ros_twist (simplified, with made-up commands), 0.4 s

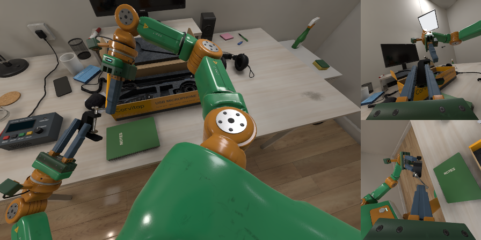R 373 -154 220, -5 72 -70, 16 -68 -71, 0. L 421 -77 201, 7 -95 30, -99 -11 -12, 22. Camera 88 -62 521, 27 -46 -85, -86 -51 0

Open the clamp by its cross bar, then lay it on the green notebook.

right_twist: {linear: {x: 0.147, y: 0.013, z: -0.001}, angular: {x: 0.00, y: 0.00, z: 0.00}}
right_gripper: {position: 0.000}
left_twist: {linear: {x: 0.003, y: 0.001, z: -0.001}, angular: {x: 0.00, y: 0.00, z: 0.00}}
left_gripper: {position: 0.000}
